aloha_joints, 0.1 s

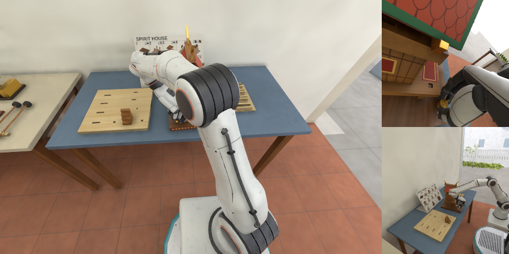R joints -29 31 81 -60 122 105, 547 182 44, -2 4 -100, -44 -90 -3, 17, tips 21 46 176, 33 84 178, 8 84 177, -14 61 80, -31 59 73. Torso joints 354. Base. Head -4 51. Camera 17 152 615, 63 -4 -78, -7 -100 0
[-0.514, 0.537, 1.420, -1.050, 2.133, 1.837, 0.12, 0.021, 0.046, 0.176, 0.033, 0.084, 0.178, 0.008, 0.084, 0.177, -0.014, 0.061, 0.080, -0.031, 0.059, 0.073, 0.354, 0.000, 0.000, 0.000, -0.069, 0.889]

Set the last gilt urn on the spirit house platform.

[-0.515, 0.539, 1.422, -1.048, 2.129, 1.840, 0.01, 0.022, 0.059, 0.173, 0.032, 0.077, 0.176, 0.009, 0.078, 0.175, -0.015, 0.061, 0.080, -0.030, 0.059, 0.073, 0.354, 0.000, 0.000, 0.000, -0.070, 0.889]
